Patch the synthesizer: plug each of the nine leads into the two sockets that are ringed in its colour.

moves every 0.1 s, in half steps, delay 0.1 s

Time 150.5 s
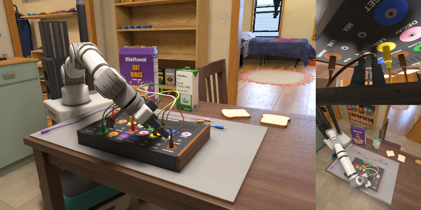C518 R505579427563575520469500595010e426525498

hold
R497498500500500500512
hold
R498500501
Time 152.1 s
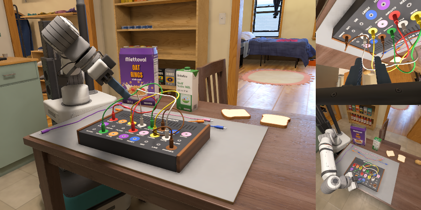C518 R473541425562576520470500595022e408502503

R421420562503508520500
R423428573503512528500
R425440584505516536500
R441466597505518544500
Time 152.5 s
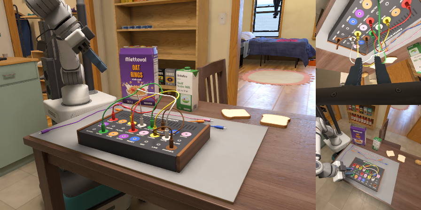C518 R458527436553583518476495597022e402486515

R458496607506518548500
R478526610507520552500
R494548605507524555500
R509562601508524557500
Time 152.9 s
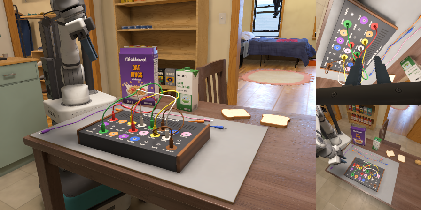C518 R448526461521597515497485599022e402469540

R515566596508524557500
R518566594508524557500
R523566593508524557500
R527566595508524554500
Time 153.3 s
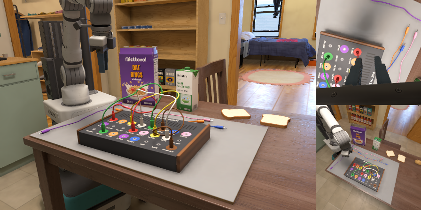C518 R451540482482597519522485596022e411469546

R528568597509522551500
R529568598506520548500
R534568597505520544500
R536570598505518536500
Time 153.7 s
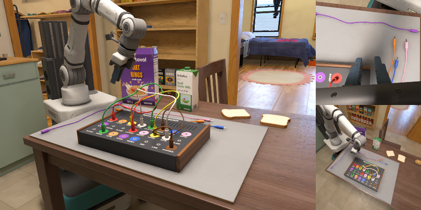C518 R457555503452583528542493591022e425474545

R536572598504514529500
R534572597504510519500
R529572596503506510500
R518570587
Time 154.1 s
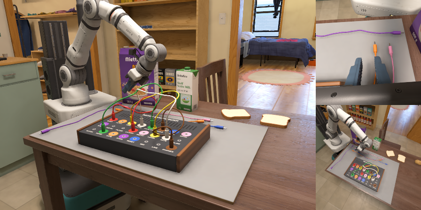C518 R464569521440572535550500587022e434479547

R505564574
R499546548
R499526526
R500510510
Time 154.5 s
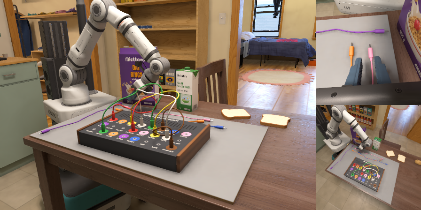C518 R466583538439571536551500586022e441481551

hold
hold
R499500498
hold
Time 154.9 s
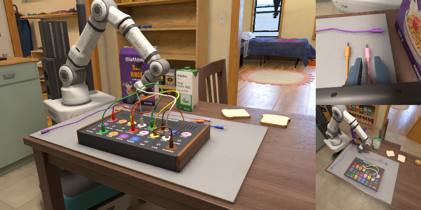C518 R466583538439571536551500586022e441481551

hold
R492508503501500502500
R483518508502500503500
R477526510502498506500
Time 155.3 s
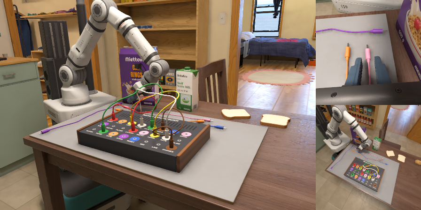C518 R465585539439570536551500586022e441481551

R474528512502498506500
R477526512502498503500
R483522510
R488518507
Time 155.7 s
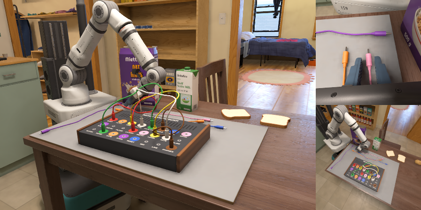C518 R460590541436568537550500587022e442483550

R494512505
R497506502
hold
hold
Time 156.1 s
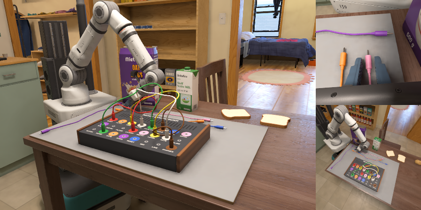C518 R458593542436568536550500587022e443483550

R500500500500500500478
hold
hold
hold
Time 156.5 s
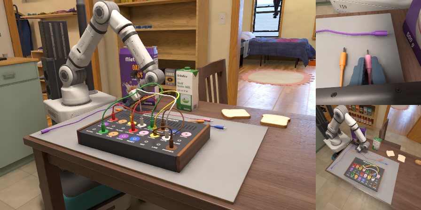C518 R459593542436568536550500587011e443484550

hold
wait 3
R505488496
R514476492498500501500
R534456475493502500500
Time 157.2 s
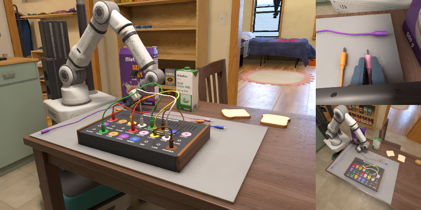C518 R459591541436568536550500587010e443483550

R555440453486504498500
R569434435476508498500
R573434425466510498500
R574436419456512495500
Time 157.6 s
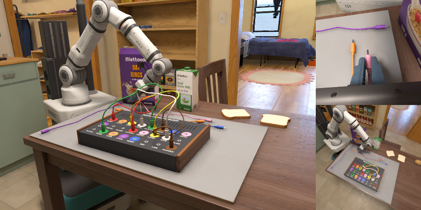C518 R472579531438573529553512584010e442483550

R571438414451516492500
R565442413446520488500
R560446410442524486500
R551452409442526483500
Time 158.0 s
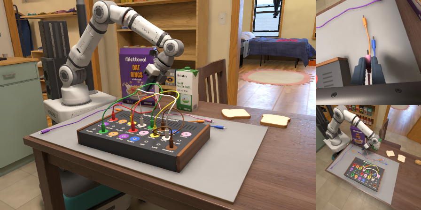C518 R486565512446584508565536566010e443483550

R546458405443526481500
R543462405443528478500
R544464409444530475500
R551466414446530471500
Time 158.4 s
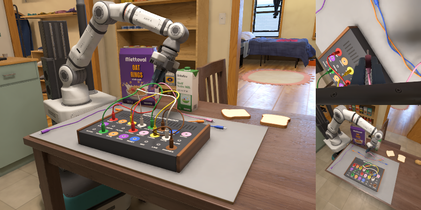C518 R495557495456589484581546537010e443484549

R560466420447530470500
R570464427450528467500
R578466431453526468500
R584470432456526468500
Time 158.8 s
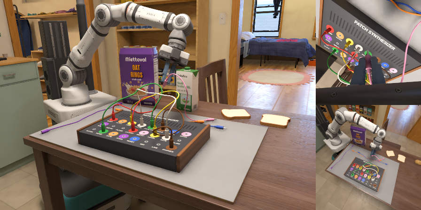C518 R510548476471585456595531497010e448490546

R584482429462524469500
R567504427468518474500
R543528425476512481500
R515556424484508485500
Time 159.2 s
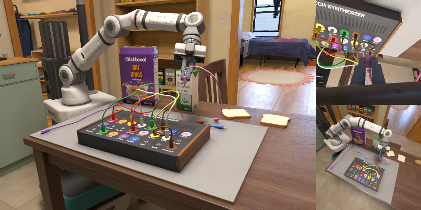C518 R525545460479577439597508476010e458504540

R493578420490506490500
R480590420
R477592422499500498500
R479576436
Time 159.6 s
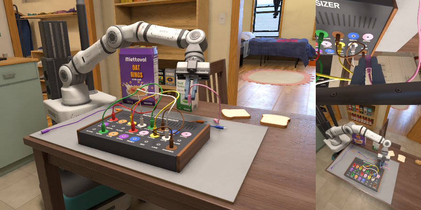C518 R525559445481574435596500472010e458511534

R485554454
R492532473
R495516486
R496504495
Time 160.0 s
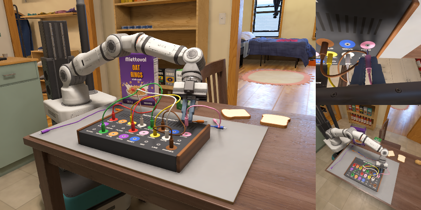C518 R522572435481574435596500472010e458519527

R499502498
hold
hold
hold
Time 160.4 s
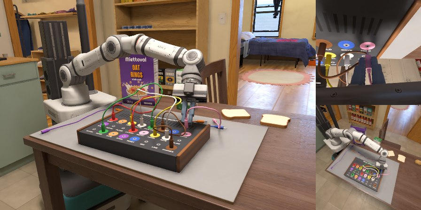C518 R521573434481574435596500472010e458520527

hold
R499502498
R499504498
R499508498
R500510500
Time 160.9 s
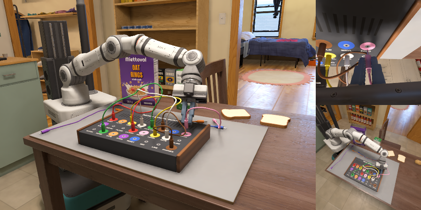C518 R521573434481574435596500472010e458520527

R500512500
R500510500
R500510500
R500512500
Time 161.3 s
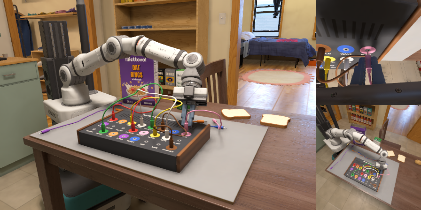C518 R521576433481574435596500472010e458521526

R500514500
R498518501
R498520501
R498520501
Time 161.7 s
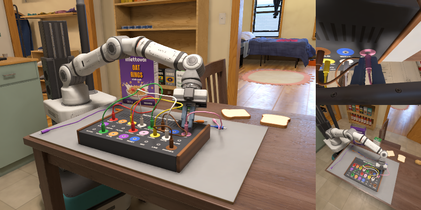C518 R521577433482573434596499472010e459521527

R499524498
R499528498
R497532500
R497528500
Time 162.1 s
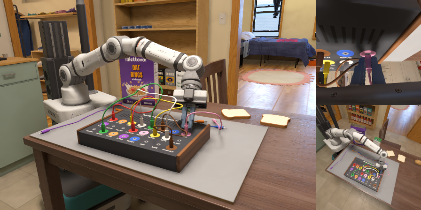C518 R521578433482572434596499473010e459521527

R499516498
R499510498
R499506498
R499500498
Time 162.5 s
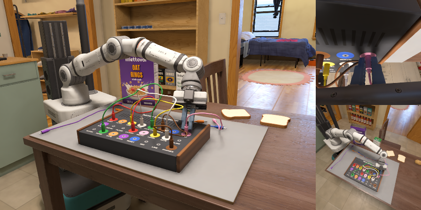C518 R521579433481573434596500472010e459521526

R499496498
hold
hold
R498496501500500500512
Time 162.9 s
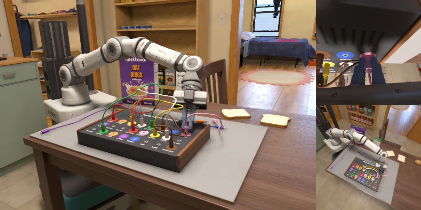C518 R521579433481574435596500472010e459522526

R498498501
R498500501
hold
R502492506
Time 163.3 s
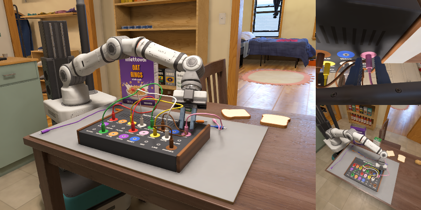C518 R521578433481574435596500472022e459521526

R503478518
R511454537
R517436555
R522422569506500498500
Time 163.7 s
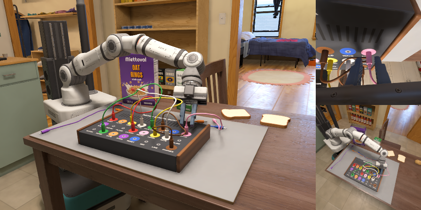C518 R523572439481574435596500472022e458514531

R523418573513500498500
R525432574521498494500
R533456573528496491500
R545488576538492487500
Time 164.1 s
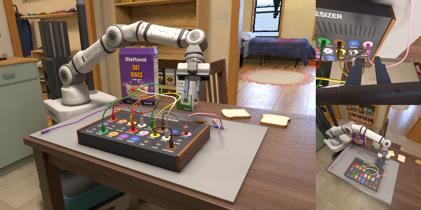C518 R528556455485581444596500474022e458508537

R554518582544488485500
R555542579547486482500
R554554575549484478500
R556564568548484477500
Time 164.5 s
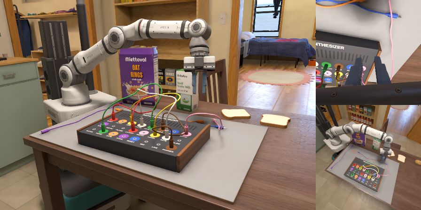C518 R539561472499596472598496482022e460512536

R557568562540484477500
R554570552531486482500
R546562541522490486500
R528550524511496492500
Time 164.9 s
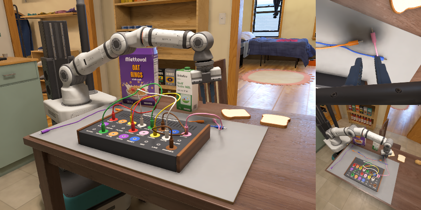C518 R551575485515599499598485491022e463521533

R509532508505498496500
R500512500
hold
hold
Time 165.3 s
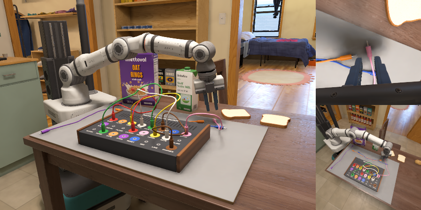C518 R553581487517598503598483492022e464522533

hold
R503510500500496500500
R504522502499492498500
R507534502497490500500
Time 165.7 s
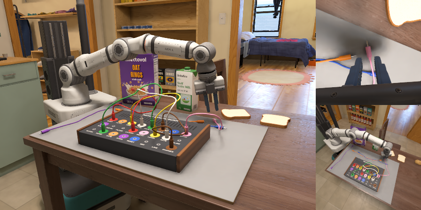C518 R554582487517598504598483494022e464523533

R507534502497488500500
R506536501
R504532499499496498500
R503522500
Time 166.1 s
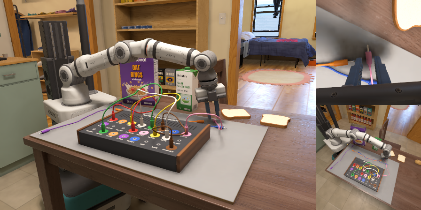C518 R555591487518598503598482501022e465527533

R503514500500500500500
hold
R500502500
hold
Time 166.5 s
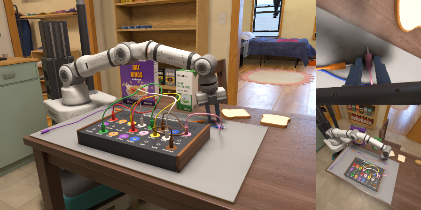C518 R556593487518598503598482501022e466528533

R500500500500500500478
R500500500
hold
hold
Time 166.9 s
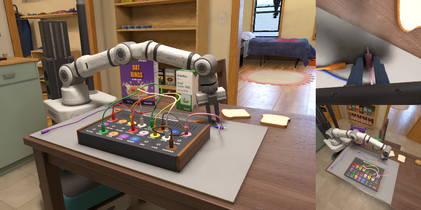C518 R556593487518598503598482501012e466528533

hold
hold
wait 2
R498486501
R498468501
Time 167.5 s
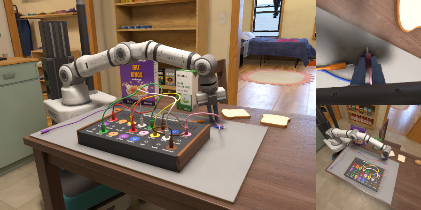C518 R555593487518598503598482501010e466527533

R494440502
R486422505
R463426518500498503500
R438444531498496504500
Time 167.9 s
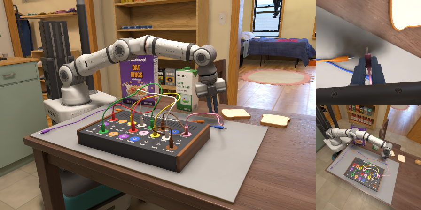C518 R553579488518598503598482501010e462517535

R415460547499490506500
R399474562500486510500
R393494568499482516500
R393510571500478517500
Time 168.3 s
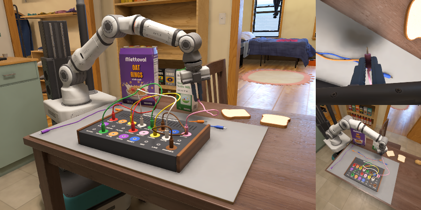C518 R534572499512599503599487509010e448491544

R394528565502476516500
R399542556501478514500
R431560537501484512500
R466572518502488509500
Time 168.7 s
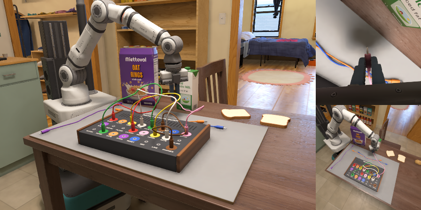C518 R512579511501600504597498525010e440481550

R491568504
R498552501
R498530501500498500500
R500516500500498500512
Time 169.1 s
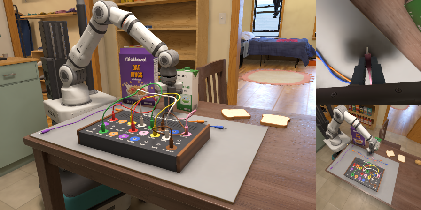C518 R510592513498600505596500529010e443485548

R500506500
hold
hold
hold
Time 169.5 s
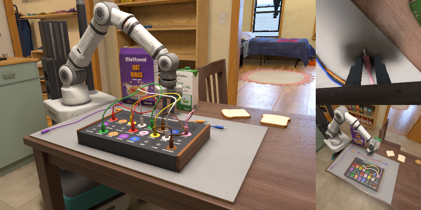C518 R510594513498600505595500530022e444485548

hold
hold
R500490500
R498478501502500503500
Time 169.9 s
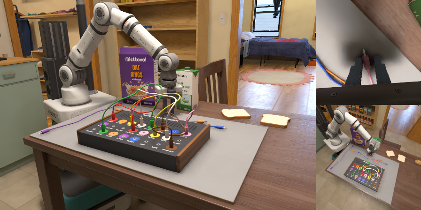C518 R510593513498600505595500530022e444485548

R498462501514500509500
R502454496528498517500
R509456486544494522500
R515464476557492522500
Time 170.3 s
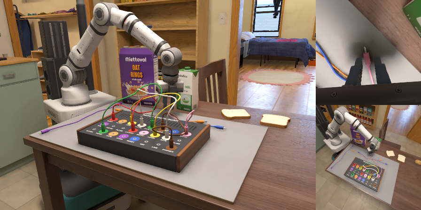C518 R510586513491598515595504531022e445487546

R513480468559488518500
R509494468552486513500
R503506480538488507500
R498514494520494503500
